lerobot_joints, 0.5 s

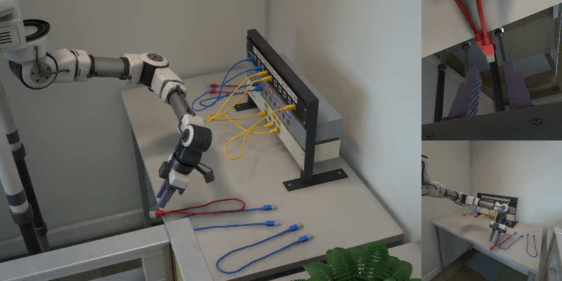R joints -17 72 98 105 -100 -93 102, 499 -272 69, -49 9 -87, -20 -98 1, 28. Torso joints 679. Base. Camera 298 -1448 1111, 23 78 -58, 95 -31 -4
{"j1.pos": -17.3, "j2.pos": 71.6, "j3.pos": 98.1, "j4.pos": 105.5, "j5.pos": -99.5, "j6.pos": -92.8, "j7.pos": 101.6, "grip.pos": 26, "t1.pos": 679.1, "forward.pos": 0.0, "left.pos": 0.0, "turn_left.pos": 0.0}

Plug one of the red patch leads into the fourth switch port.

{"j1.pos": -13.3, "j2.pos": 66.9, "j3.pos": 101.1, "j4.pos": 94.0, "j5.pos": -103.3, "j6.pos": -96.0, "j7.pos": 112.1, "grip.pos": 26, "t1.pos": 679.9, "forward.pos": 0.0, "left.pos": 0.0, "turn_left.pos": 0.0}
